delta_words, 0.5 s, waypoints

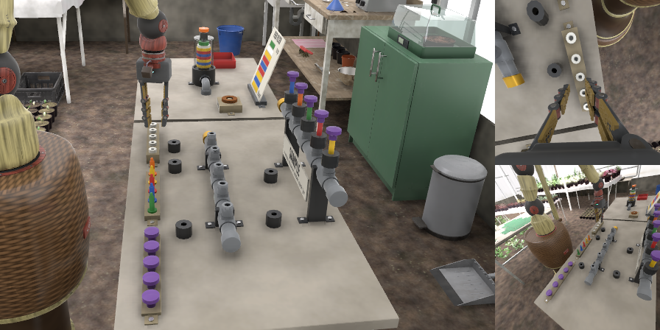R -246 613 1458, 0 100 -1, -100 0 4, 34. Camera 697, 2 46 89, 100 -4 0

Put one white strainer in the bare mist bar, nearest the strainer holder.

R left 9 down 14 away 23 ccw 10
